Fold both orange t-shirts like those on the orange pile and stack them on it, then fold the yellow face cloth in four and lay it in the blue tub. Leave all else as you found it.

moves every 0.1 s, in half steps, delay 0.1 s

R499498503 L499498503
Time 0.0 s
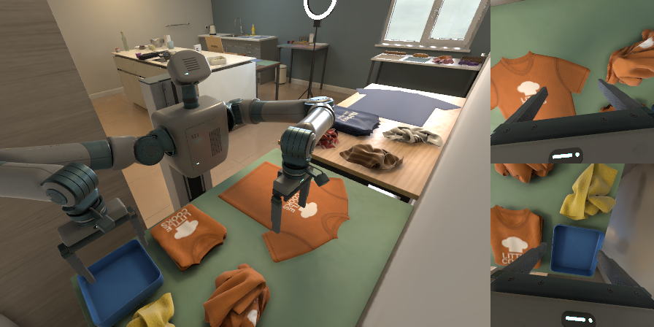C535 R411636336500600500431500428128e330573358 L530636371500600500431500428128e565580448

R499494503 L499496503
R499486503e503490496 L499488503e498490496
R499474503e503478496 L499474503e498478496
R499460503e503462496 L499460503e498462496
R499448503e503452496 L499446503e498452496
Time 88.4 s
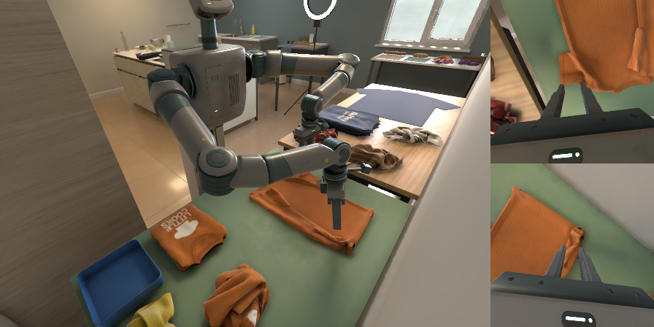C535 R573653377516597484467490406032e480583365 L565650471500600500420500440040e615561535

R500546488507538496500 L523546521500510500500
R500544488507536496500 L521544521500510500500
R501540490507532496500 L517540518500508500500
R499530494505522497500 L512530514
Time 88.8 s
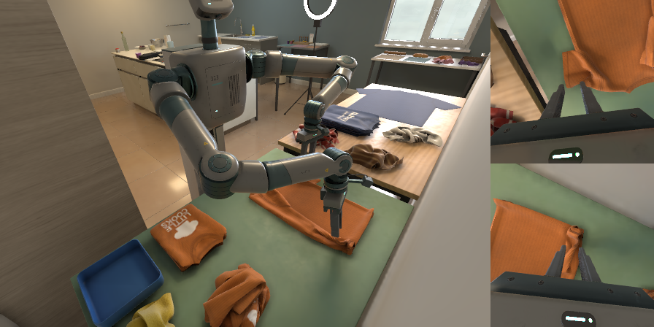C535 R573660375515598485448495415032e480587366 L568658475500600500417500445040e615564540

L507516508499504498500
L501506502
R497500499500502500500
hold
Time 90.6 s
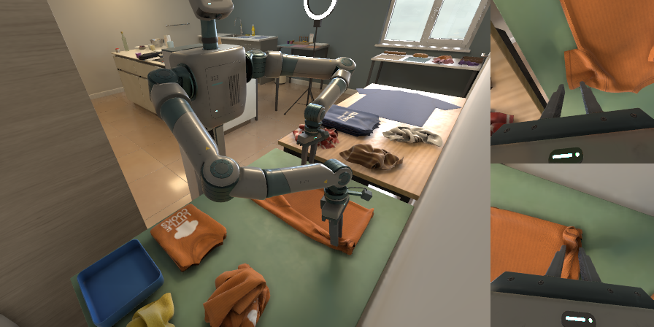C535 R574669372515598486441497419032e480592368 L570661476500600500416500446040e615567543

hold
hold
hold
R497498499500500500490
R497498499500500500490
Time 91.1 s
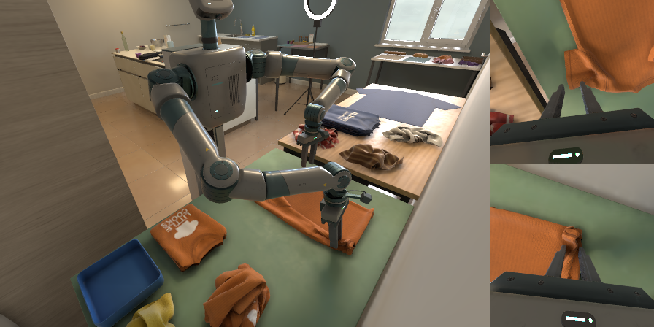C535 R574670372515598486441497419032e480593369 L570661476500600500416500446040e615567543

R497496499500500500490
R498496501499500498492
hold
hold
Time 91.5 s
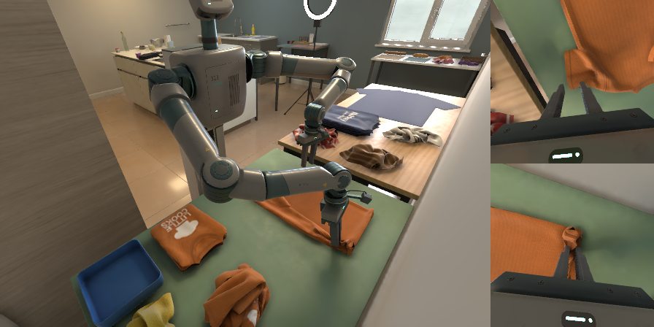C535 R574670372515598486441497419014e480593368 L570661476500600500416500446040e615567543

R496500500500500500500
hold
hold
R498498501
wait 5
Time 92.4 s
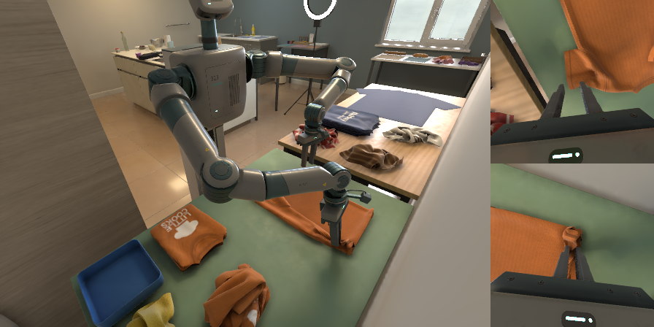C535 R574670372515598486442497419014e479594368 L570661476500600500416500446040e615567543

hold
hold
hold
R497498499
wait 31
R498498501500500500493
R498498501500500500493
hold
R497498499500500500495
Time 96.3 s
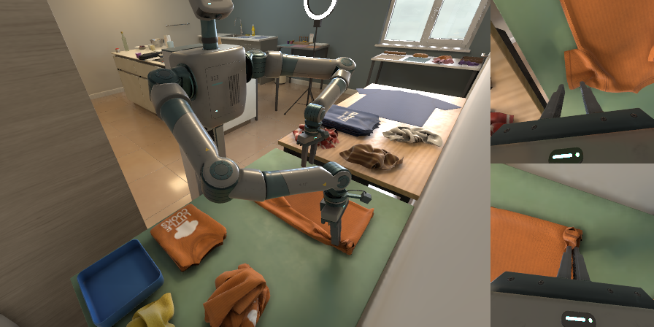C535 R574670372515598486441497419005e479593368 L570661476500600500416500446040e615567543

hold
hold
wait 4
R496492500500502500500
R495482498502504499500
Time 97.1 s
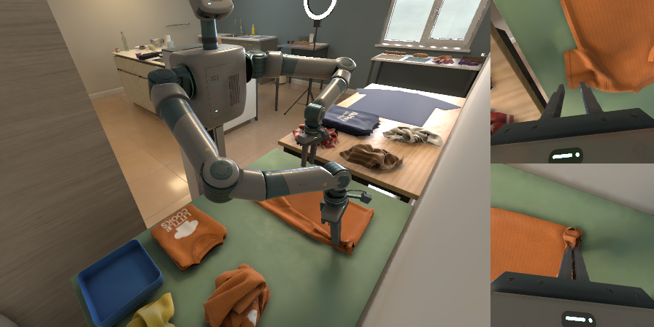C535 R574670372515598486441497419003e479593368 L570661476500600500416500446040e615567543

R492472498501508497500
R490464494501510497500
R486460492498512501500e500476491
R486460487497512504500
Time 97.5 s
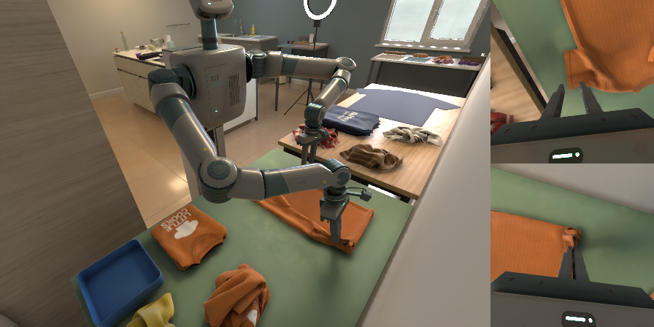C535 R573666371516598485438498421003e478592367 L570661476500600500416500446040e615567543

R483462482494512506500
R482464480494512506500
R482468480494510506500
R483474482494508506500
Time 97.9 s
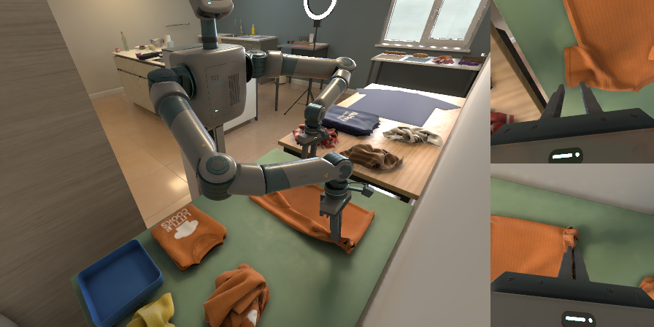C535 R570660369512598482433494426003e478588366 L570661476500600500416500446040e615566543

hold
hold
R495496498
R497498499500502500500
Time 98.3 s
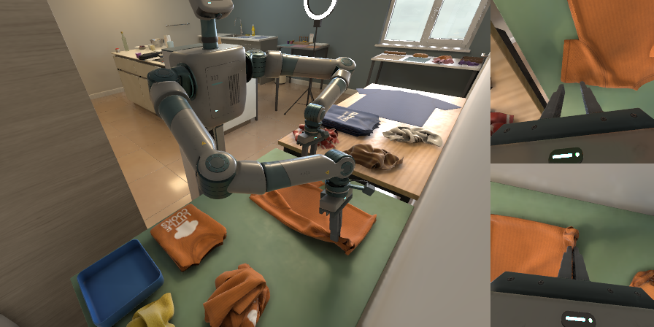C535 R569658367509597479431491428003e479586365 L570661476500600500416500446040e615566543

hold
hold
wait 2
L508486486500498500500
L521472468499496498500
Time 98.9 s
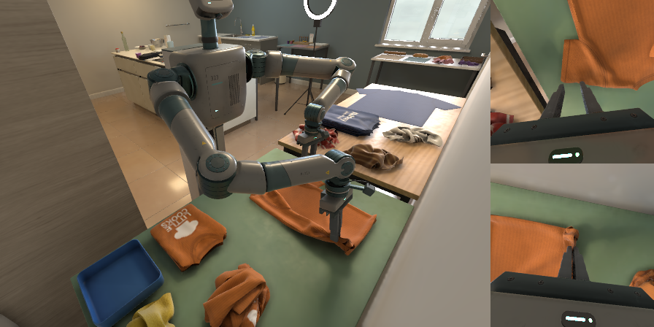C535 R569658367509597479431491428003e479586365 L570661476500600500416500446040e615566543

L540458444498494496500e504468470
L552450428495492496500e502464462
L559448417494492494500e502464458
L562450413494490494500e501468456
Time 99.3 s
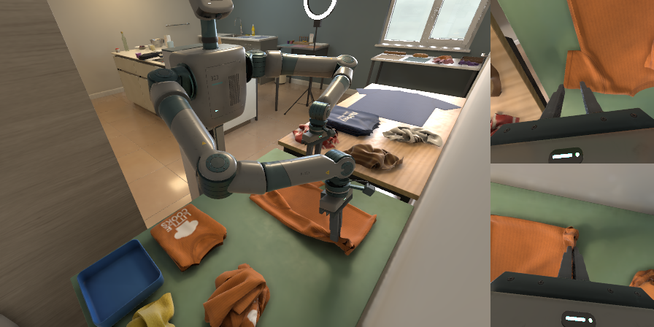C535 R569658367509597479431491428003e479586365 L575656469501600499417501444040e615563539

L562460409494490494500e499478448
R496498502 L562470409494490494500e498482446
L561482407494492494500
L561490404493492492500
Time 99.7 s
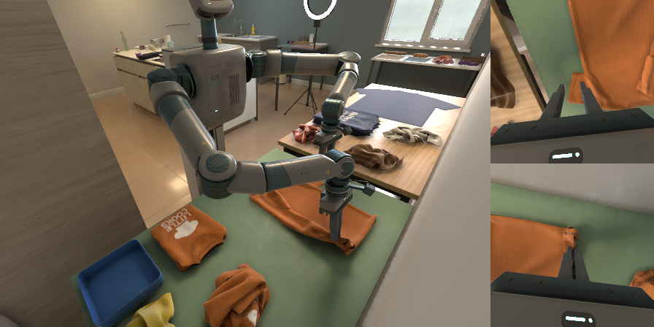C535 R569658367509597479431491428003e479586365 L585649455504600496420501440040e615558532

L562500397494492494500
L564506392494494494500
L565514386493494495500
L564520385493494495500e479522413
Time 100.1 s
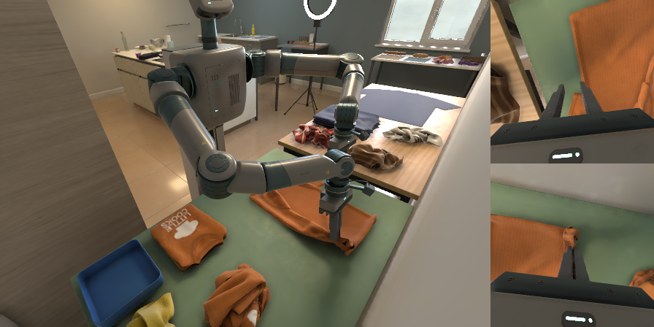C535 R569658367509597479431491428003e479586365 L595649439507600494423502436040e614559521

L562526388493494495500e476524411
L558530395494494494500e472526413
L553536405493494492500e471532418
L547542415493494492500e469538423
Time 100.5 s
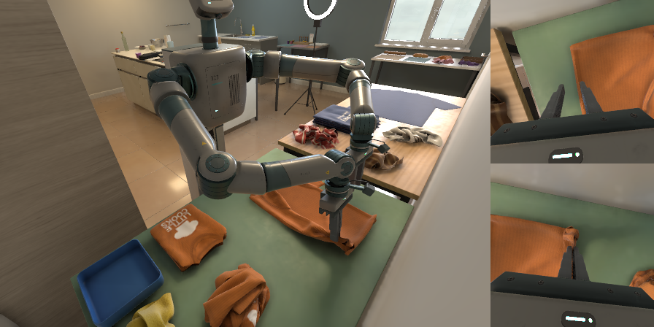C535 R569658367509597479431491428003e479586365 L605653421509599491425501434040e610562508

L537554431494494494500e470544437
L530564447495496496500e470550441
L519572464
L512570477
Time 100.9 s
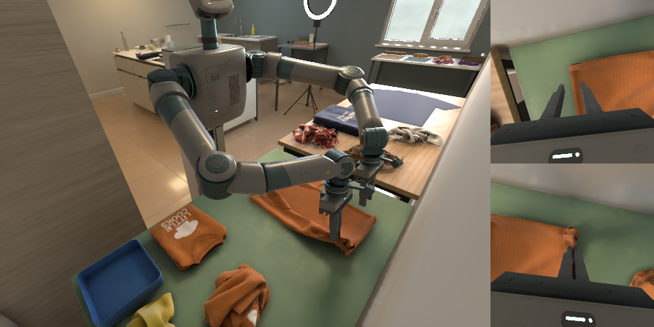C535 R569658367509597479431491428003e479586365 L612661409512599490427501432040e606568497

L505550488
L503528496
hold
L498500501
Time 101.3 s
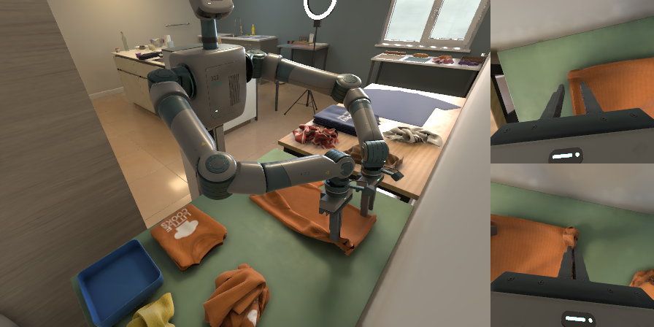C535 R569658367509597479431491428003e479586365 L614670405512599489427501431040e603574493

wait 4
L499496503
hold
hold
L500502500
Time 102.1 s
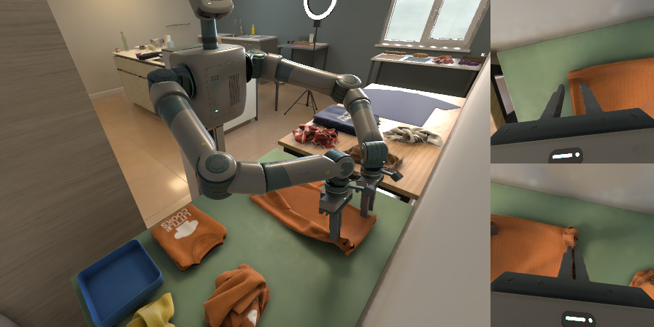C535 R569658367509597479431491428003e479586365 L614670405513599489427501431040e603574494

L502510499
L502514499
L500514500
L500510500
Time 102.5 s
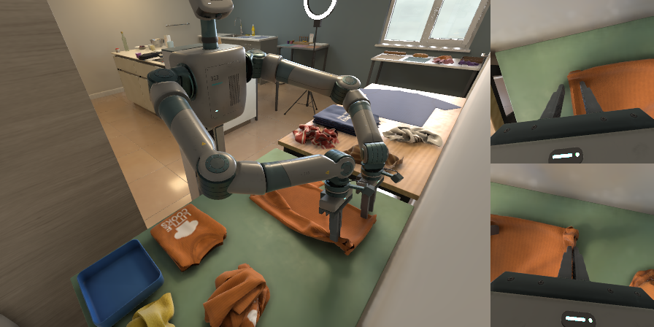C535 R569658367509597479431491428003e479586365 L615672405512599489427501431040e603575493

L500508500
L497508499500500500492
L496508497
L495506498502500499491
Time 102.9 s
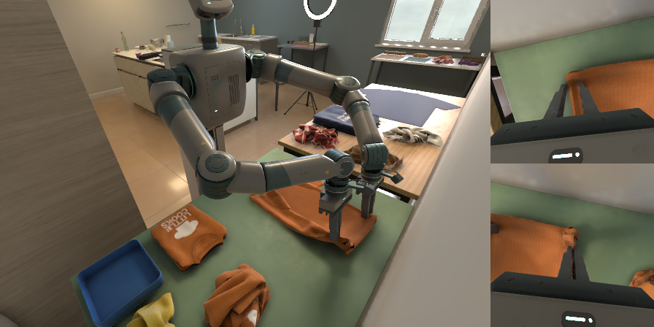C535 R569658367509597479431491428003e479586365 L615672405512599488427501432031e602576493

L494506497
L494506497501500497492
L491506496
L491506496499498498493
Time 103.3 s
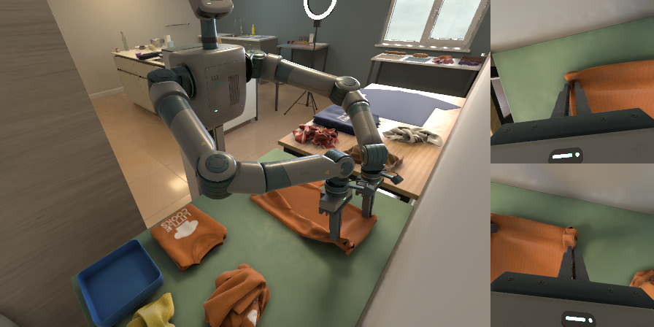C535 R569658367509597479431491428003e479586365 L614672404512599489427501432014e602576492

L491506496500498500493
L492506498
hold
hold
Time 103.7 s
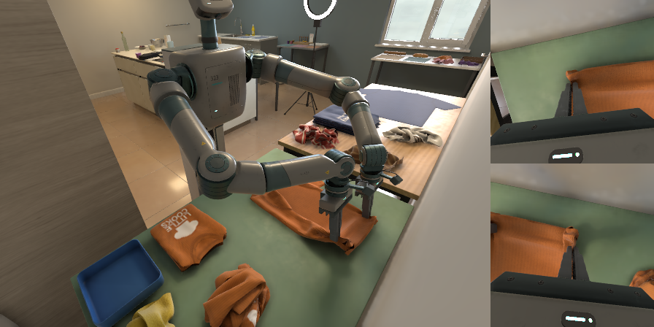C535 R569658367509597479431491428003e479586365 L613672403513598488428501431005e601576491

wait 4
R496496497501500497500 L495494503
R493494495503500496500 L496480505
R488492491504500495500 L498460508498498501500
R484488488506500494500 L499442510498496501495
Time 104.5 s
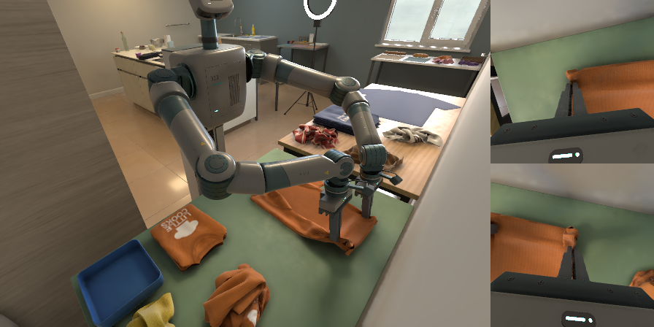C535 R568658366510597480431492428003e478586365 L613672403513599489428501431004e601576491

R483486486508500493500 L500432512498494501500
R483486486508500493500 L499430514
R484490488506500494500 L500438512500494500500
R488492491504500495500 L500450509e507470508
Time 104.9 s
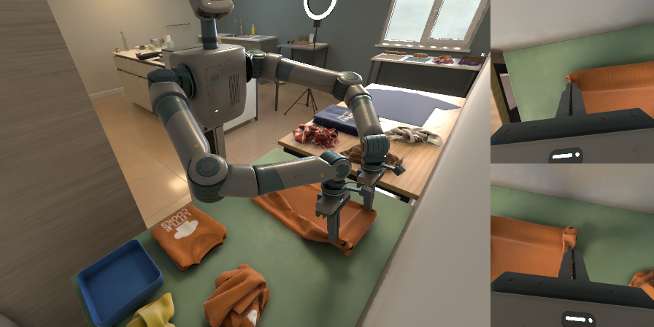C535 R566656364513598484431497428003e473586362 L613662404513598488429500429003e604571494

R490494494 L499466507
hold
hold
R498498501500500500500
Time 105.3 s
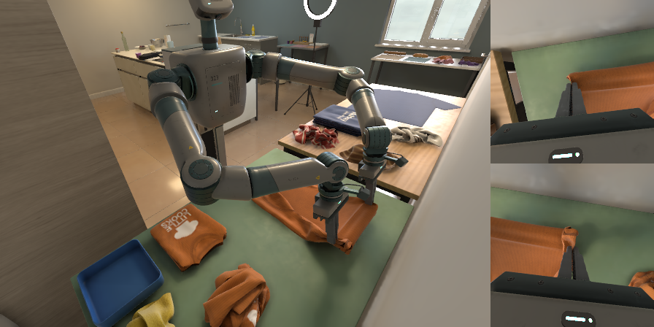C535 R565655363515598486431500428003e470587360 L613656405513598488431500428003e605566496

L499498503500500500500
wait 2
R495498498
R493498495 L501498502
R491498491 L502498504500500500500
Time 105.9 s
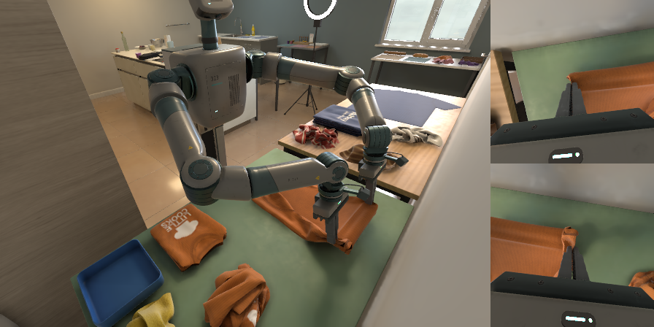C535 R565655363515598486431500428003e470587360 L613656405513598488431500428003e605566496

R488498491
R488498491 L503498505
R487498489 L503496505
R487498489 L504496507
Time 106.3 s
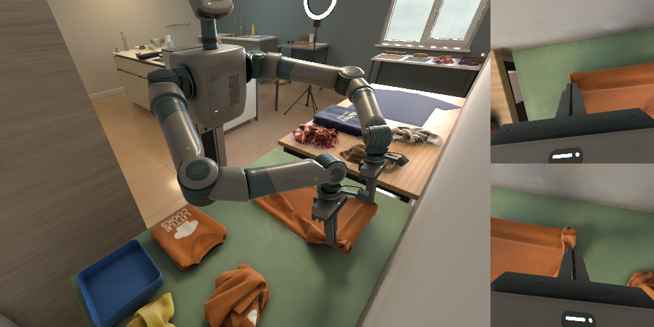C535 R564655362516598486431501427004e468587360 L613656406512599488431500428003e606566496

R486498487
R488498491 L502496504
R488498491 L502496504
R488498491 L502496504
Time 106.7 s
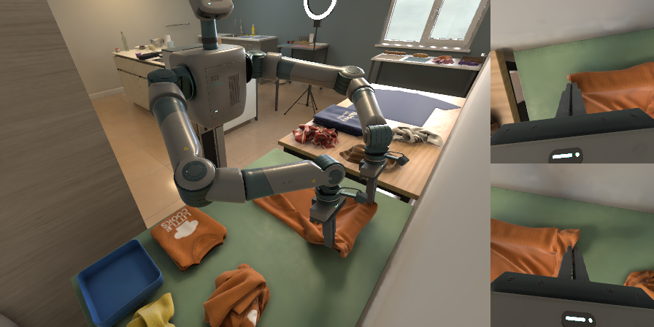C535 R562655360515598486431500428003e467587359 L614656406512599488431500428003e606566497

R487498489 L503496505
R487498489
R487498489 L503496505
R488498491
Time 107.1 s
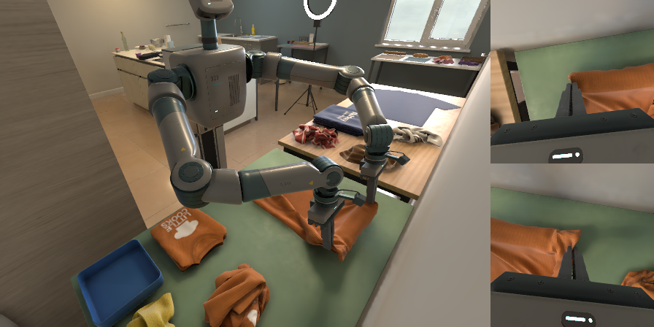C535 R560655358515598486431500428003e465587358 L614656407512599488431500428003e606566497

R488498491e495492496 L503498505
R488496491 L503498505
R487496489 L503498505
R485498490 L503496505
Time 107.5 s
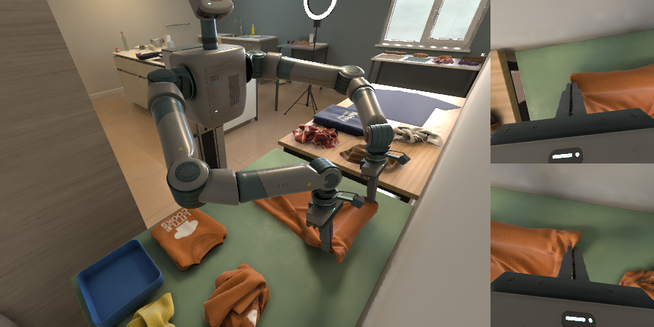C535 R559655356516598486431501428003e463586357 L615655407512599488431500428003e606566498

R488498491 L503496505500500500500
hold
hold
hold
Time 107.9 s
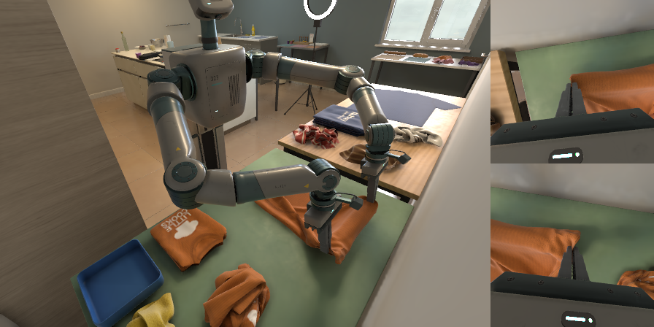C535 R557655355516598486431501427003e462585356 L615655407512599488431499428003e606566498

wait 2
R498504496 L502504499
R502510495496500502500 L503510496501500497500
R506518490 L504518491500500496500
R511524487496500500500 L507524487
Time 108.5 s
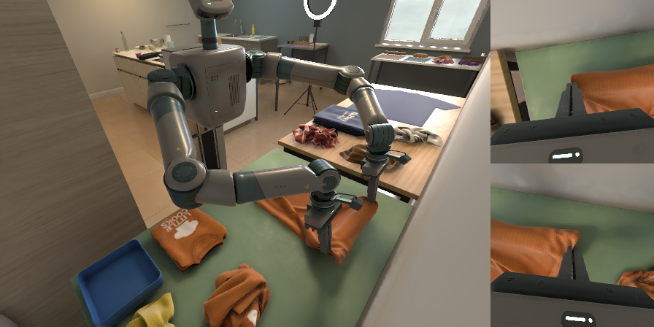C535 R558656355516598486431501427003e462586357 L615656407512599488431499428003e606566498

R513528486 L510528485497498495500
R515530485495502498500 L510530485
R513530486 L510532485
R513530486495502498500 L510532485497500495500
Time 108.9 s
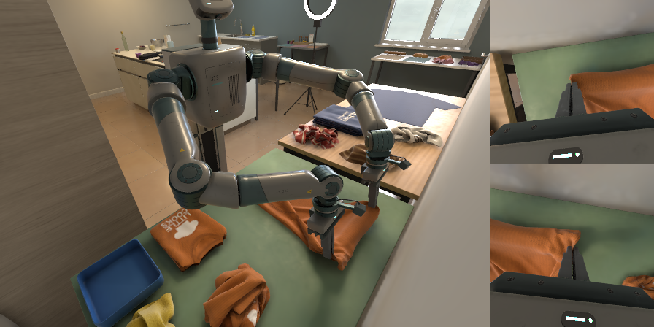C535 R560660353516598485431500427003e464588358 L616660404513598487431500427003e605569495

R513530486 L510532485
R512532484495500496500 L511532487497500495500
R512532484495500496500 L508532486497500495500
R510532485495500496500 L509532488497500495500
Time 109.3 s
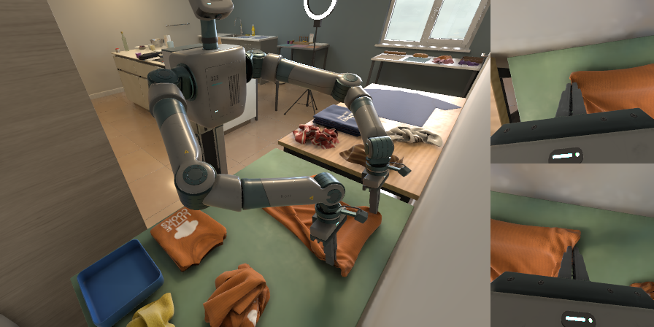C535 R562665350517597483431499428003e466590360 L618665402515598485431500427003e603573493

R509528488 L508526489497500495500
R507522492496500497500 L508522493e488514482
R504514495 L504514495
R501506497
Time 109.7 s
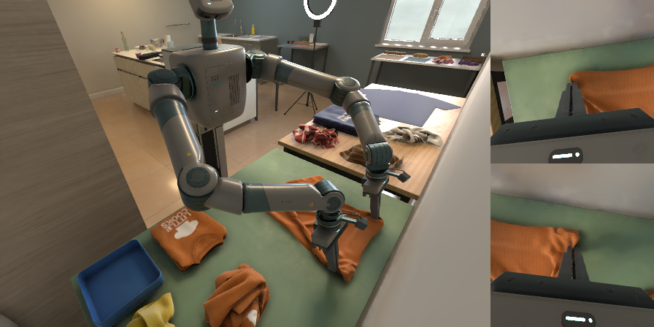C535 R564670348519597482431500428003e467593361 L620670399517597484431500427003e601576491

hold
hold
hold
R497502499498500501522
hold
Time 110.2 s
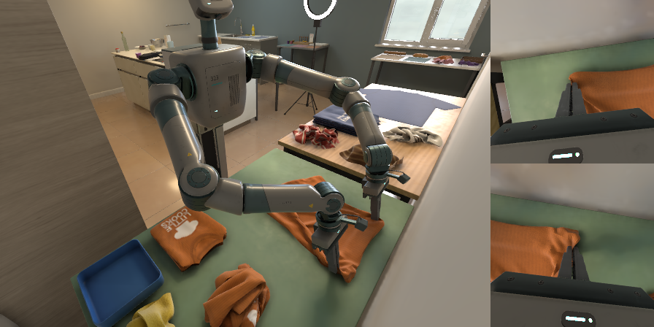C535 R565671348519596481431499427003e467593362 L620671399518597484431500427003e601576490

hold
hold
hold
hold
R499498503
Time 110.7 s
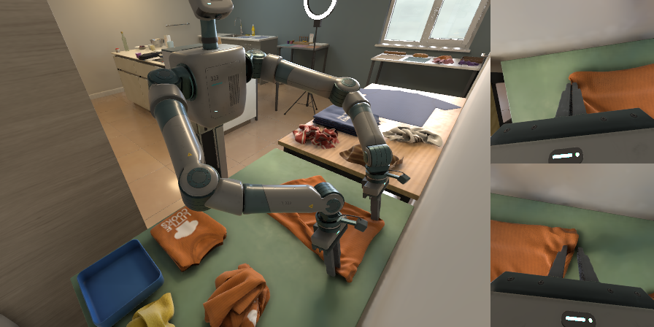C535 R564671348519596480431499427025e467593362 L620671399518597484431500427003e601576490

hold
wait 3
R502498504
hold
hold
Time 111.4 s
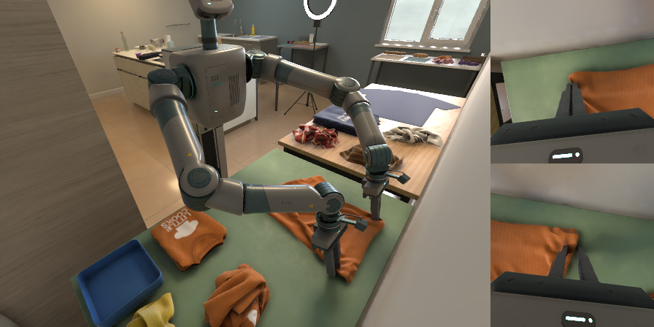C535 R564671348519596480431499427025e467593362 L620671399518597484431500427003e601576490

hold
hold
R494484506499502498510
R490468508
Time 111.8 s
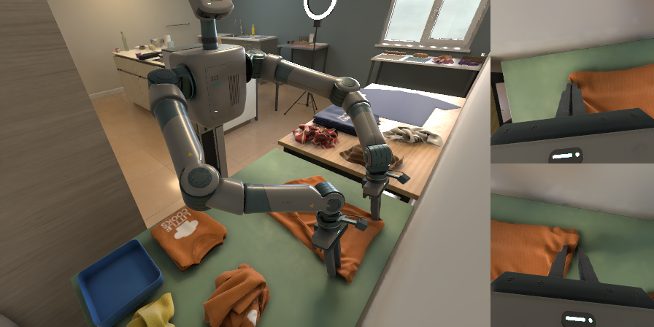C535 R565671348519596480431499428027e467593362 L620671399518597484431500427003e601576490

R489446509501502497500
R489434506503500496504e486468483
R494426501501500490500
R500426491500500484500
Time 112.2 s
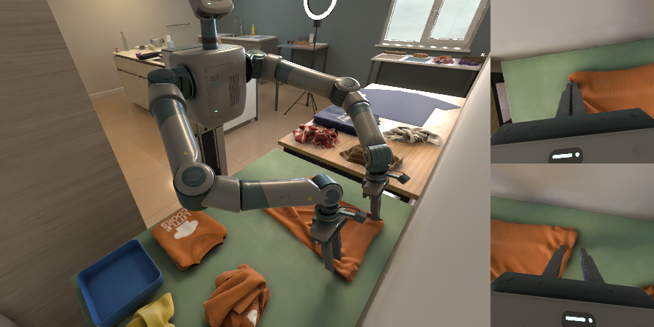C535 R563664349521596480431500428039e465591360 L620671399518597484431500427003e601576490

R509430479500502475500
R518432467501502472500
R521442463499502473500
R521454463499500478500
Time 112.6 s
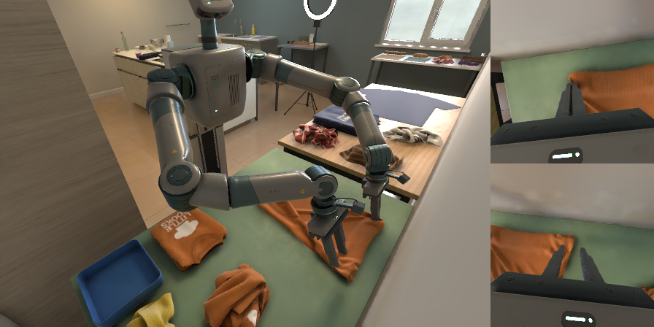C535 R565653346532593480430509429039e459587356 L620671399518597484431500427003e601576490

R516470475
hold
hold
hold
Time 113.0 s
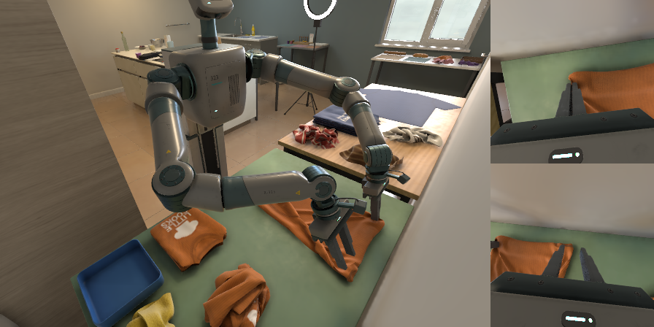C535 R567648341539590480431514429039e456586355 L620671399518597484431500427003e601576490

hold
R503508505500500504503
R508522510500500512500
R514538513500500521500
R518550513501498527500
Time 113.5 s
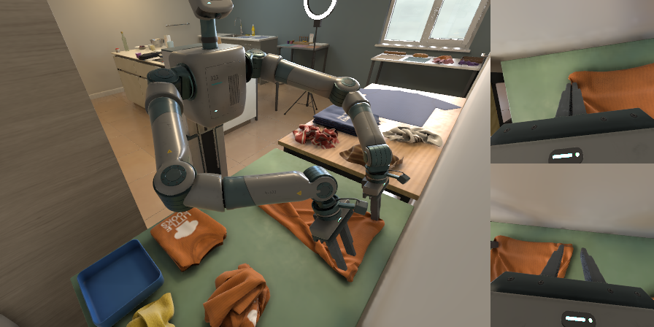C535 R568649342537591480431513429042e457586355 L620671399518597484431500427003e601576490

R517556511502498529500
R516560507501498527500
R510562506502498520500
R509562504502500512500
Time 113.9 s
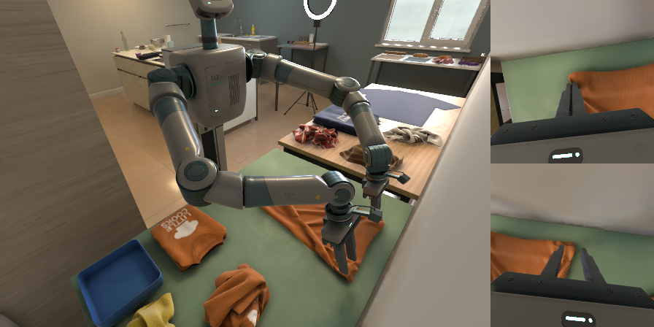C535 R571658343524595481431503428042e469587360 L620671399518597484431500427003e601576490

R505556502502500508500e541516528
R504544500
R502526499501500502500
hold
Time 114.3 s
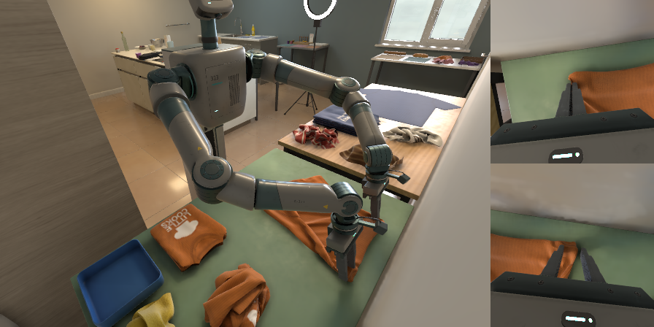C535 R572668343518597483431500428042e476590365 L620671399518597484431500427003e601576490

hold
hold
hold
R493504492500500500490
R490508485
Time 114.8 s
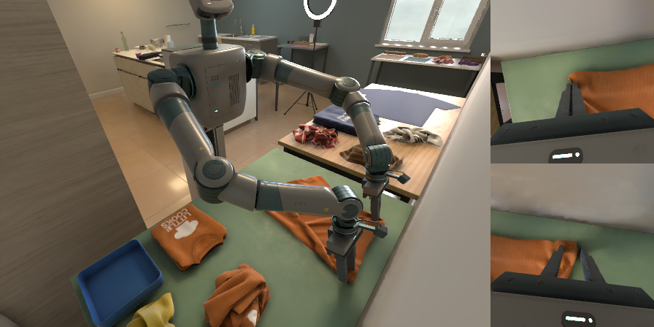C535 R572669343518597483431500428042e477590365 L620671399518597484431500427003e601576490

R487508484
hold
hold
hold
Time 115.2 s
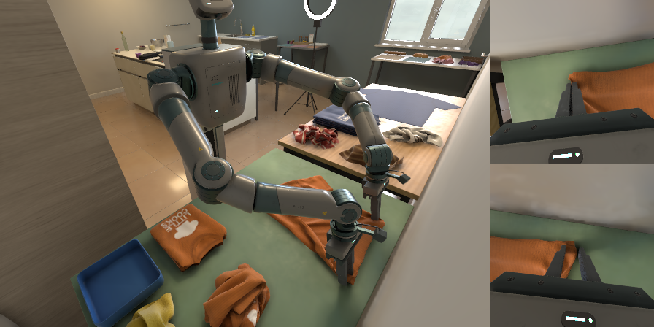C535 R571671341518597483431500428032e476591365 L620671399518597484431500427003e601576490

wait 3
R498500501
R498506501
R500508500
R500510500
